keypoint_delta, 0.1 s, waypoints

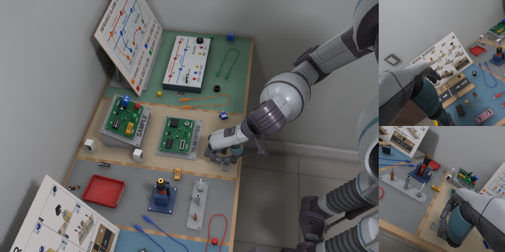R 104 1069 735, 0 100 0, -98 0 22, 0, tips 24 47 132, 28 67 135, 8 54 83. L -20 834 208, 0 100 0, 97 0 -23, 119, tips 21 13 152, 30 -130 154, 6 -130 154. Base. Camera 1091, 0 77 64, 100 0 0

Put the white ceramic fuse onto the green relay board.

R477494513500499500500499500t501504498i501496498m500500497 L500500500 B500500500
